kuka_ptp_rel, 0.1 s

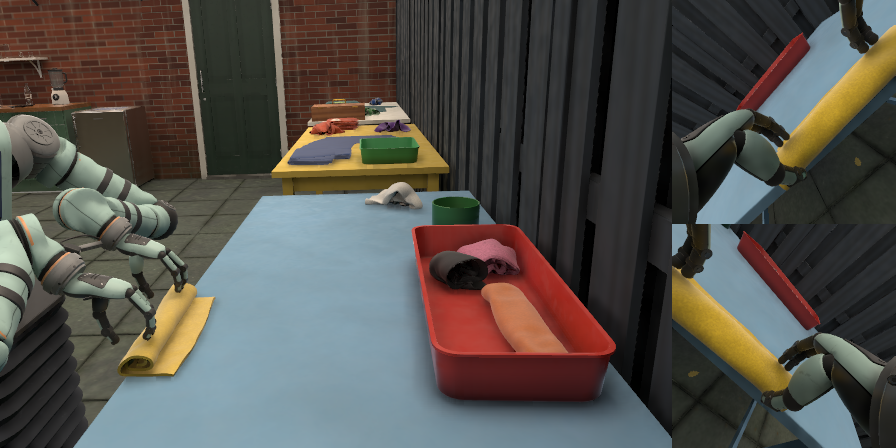R joints 52 38 -62 143 65 -149 143, 396 -87 46, 22 -1 -98, 98 -2 22, 43, tips 13 12 104, 18 67 105, 3 67 105. L joints 49 37 -61 144 61 -148 138, 388 83 44, 22 0 -97, -97 2 -22, 42, tips 12 -12 105, 18 -67 105, 3 -67 105. Torso joints 180. Base. Camera 740 -810 425, -4 96 -29, 100 3 -4

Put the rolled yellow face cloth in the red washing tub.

R: PTP_REL {A1 0.25, A2 0.65, A3 -4.33, A4 -0.54, A5 -6.85, A6 2.33, A7 0.30}
R: GRIP(42.7)
L: PTP_REL {A1 0.41, A2 1.04, A3 -4.43, A4 -0.56, A5 -7.19, A6 3.17, A7 -0.02}
L: GRIP(42.8)
